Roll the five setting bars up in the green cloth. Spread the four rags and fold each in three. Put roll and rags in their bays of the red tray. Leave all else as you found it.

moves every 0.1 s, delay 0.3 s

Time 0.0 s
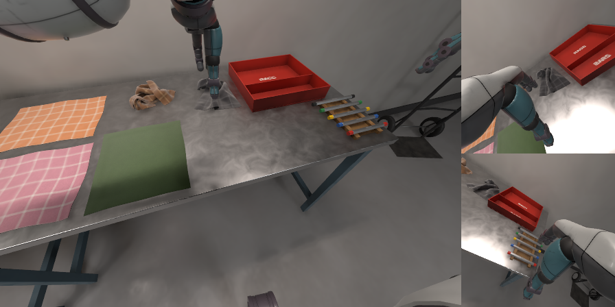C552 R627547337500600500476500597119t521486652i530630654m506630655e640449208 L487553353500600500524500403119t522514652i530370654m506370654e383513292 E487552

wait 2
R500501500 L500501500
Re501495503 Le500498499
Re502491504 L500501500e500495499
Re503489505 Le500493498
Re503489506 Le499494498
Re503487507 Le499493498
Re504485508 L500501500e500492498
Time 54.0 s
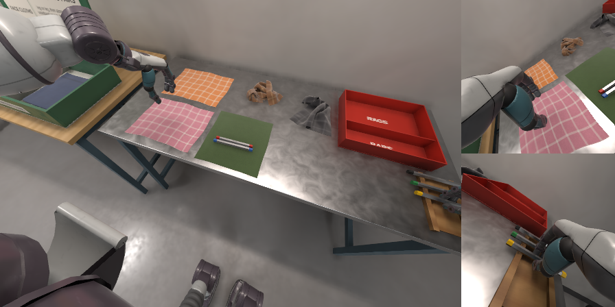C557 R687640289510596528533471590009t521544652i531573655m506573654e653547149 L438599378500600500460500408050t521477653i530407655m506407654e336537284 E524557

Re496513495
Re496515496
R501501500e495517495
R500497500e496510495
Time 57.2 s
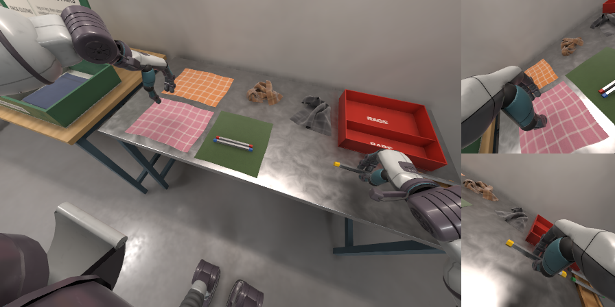C557 R610624311510596528533471590009t521544652i531573655m506573654e638604167 L438599378500600500460500408050t521477653i530407655m506407654e336537284 E524557

R461500512e478528533
R460501512501500500500e476527533
R459500513e474527533
R458501513501500500500e471526533
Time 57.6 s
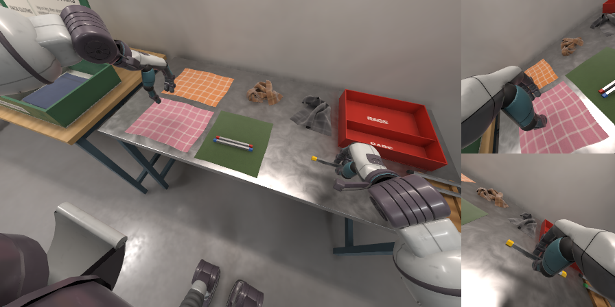C557 R591623316510596528533471590009t521544652i531573655m506573654e630618181 L438598378500600500460500408050t521477653i530407655m506407654e336537284 E524557

R457501514502500499500e470524532
R456502514502500499500e469522531
R456502514502500499500e468520530
R456503513502500500500e467519528
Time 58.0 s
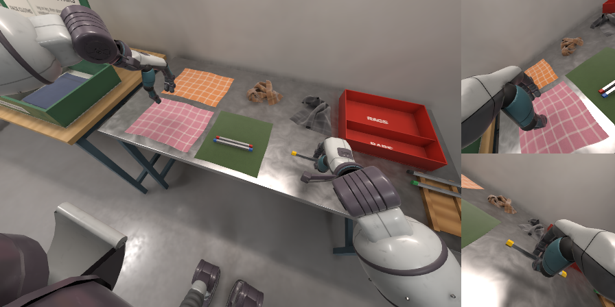C557 R574624322510595529533469589009t521544652i531573655m506573654e619629195 L438598378500600500460500408050t521477653i530407655m506407654e336537284 E524557

R457503514503499499500e467517526
R457502514503499499500e467515525
R457502513503500499500e468513523
R458504512503500500500e469511521
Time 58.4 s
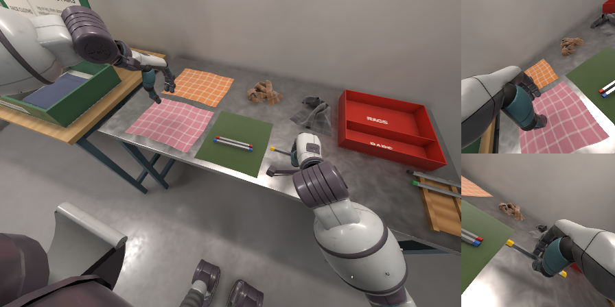C557 R556625328512594532533466588009t521544652i531573655m506573654e605638207 L438599378500600500460500408050t521477653i530407655m506407654e336537284 E524557

R460504513503499499500e470509519
R462504513503499499500e471508518
R463503512e472506517
R465504511502500500500e474505515
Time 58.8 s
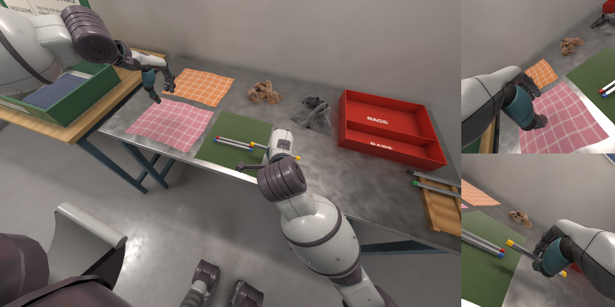C557 R540626332513593535532462587009t521544652i531573655m506573654e591644217 L438598378500600500460500408050t521477653i530407655m506407654e336537284 E524557

R467504511503499499500e483501518
R469505509503499499500e488500517
R473504509e486500514
R476504508502500500500e483501510
